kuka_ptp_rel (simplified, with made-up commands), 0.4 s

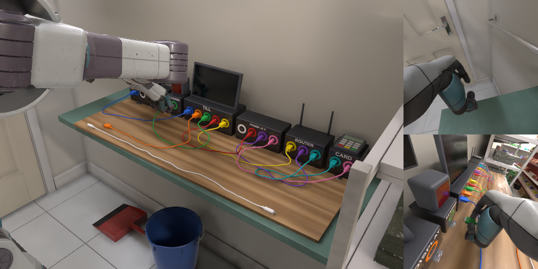R joints 81 -3 -101 67 -129 107 -10, 699 126 57, 31 -2 -95, 0 -100 2, 4, tips 25 41 133, 27 74 135, 9 56 78. L joints 102 64 -123 104 -132 84 -24, 622 533 110, 27 5 -96, 12 -99 -2, 15, tips 24 -33 133, 26 -84 135, 9 -54 93. Torso joints 557. Base. Camera -223 -839 730, 66 55 -51, 64 -77 0

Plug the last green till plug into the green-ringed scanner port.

R: PTP_REL {A1 -1.18, A2 -1.59, A3 2.30, A4 -5.63, A5 -3.19, A6 -0.72, A7 -6.10}
R: GRIP(0.0)
R: SET_thumb({thumb_x 0.8, thumb_y 6.6, thumb_z -3.4})
R: SET_index({index_x 1.8, index_y -5.8, index_z -4.0})
R: SET_middle({middle_x -1.0, middle_y 0.0, middle_z 0.9})
L: PTP_REL {A1 0.06, A2 0.04, A3 0.01, A4 0.16, A5 -0.04, A6 0.14, A7 0.07}
L: GRIP(15.2)
